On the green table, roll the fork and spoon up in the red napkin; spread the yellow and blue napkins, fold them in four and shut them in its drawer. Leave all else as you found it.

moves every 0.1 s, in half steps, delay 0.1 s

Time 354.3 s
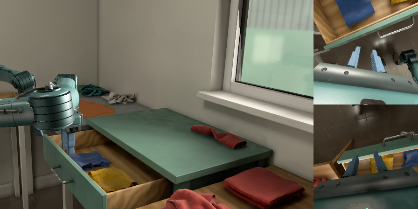C514 R433603494500600500444500583040e445549419 L394610550525595519494522403030e326556592

R510496483500500500520 L512510475515532491503e515504496
R510498483 L514512475519528493500e526502492
R509500480 L513516477523526493500
R512496479 L511514476526524492500
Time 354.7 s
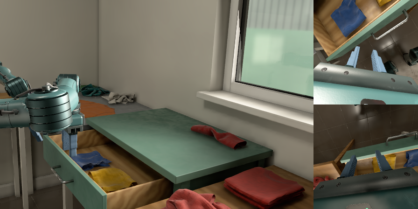C514 R435603491499600500444500583056e445548416 L396612546534591524477533408033e329556591

R513496477 L510516474528524493500
R513496477 L512520475528524493500
R513498477 L512524475526524492500
R512498479 L512526475526524492500
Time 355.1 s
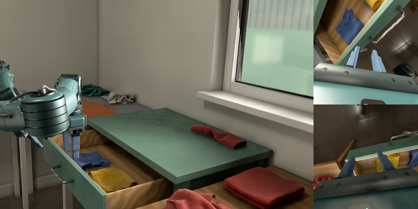C514 R438602485500600500444500583060e444549410 L399617540545582535463553424033e340558586

R510498478 L512526475528524493500
R508498482 L514526475528524493500
R509498486 L514528475526524492500
R507500490 L515530476526524492500
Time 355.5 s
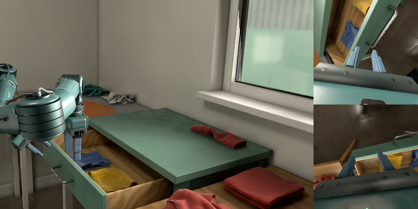C514 R440602482500600500444500583060e444549406 L401622534556572541455569443033e349561580

R503500493 L516532479527522490500e542514466
R502500496 L517534482526516488500
R501500498 L517536482525508485500
L518538484522504481500
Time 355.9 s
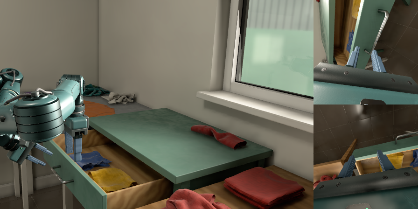C514 R440602481500600500444500583060e443549405 L405630530567558546456581462033e358566572

L518540484523504480500
L516544485523506480500
L514544484520506481500
L509528491512502488500
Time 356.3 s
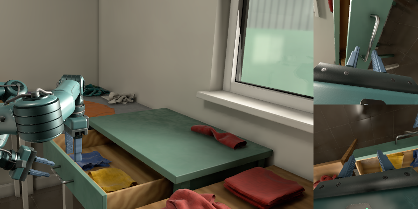C514 R440602481500600500444500583060e443549405 L408637527575542551466591476033e363574565

hold
hold
L500500500
L504502502
L516508509e504490500
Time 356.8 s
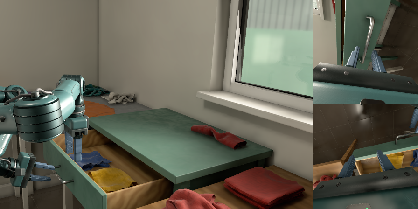C514 R440602481500600500444500583060e443549405 L409640526577537552469593479033e365578561

L528514520
L534514522
L528512520e490506511
L520508514e485516513
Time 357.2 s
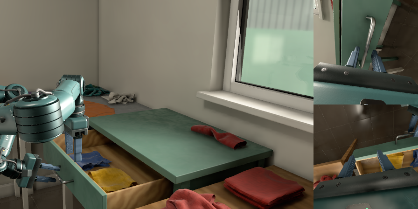C514 R440602481500600500444500583060e443549405 L415642530577537552469593479033e364577562

L512508508e486516511
Le493508506
hold
hold
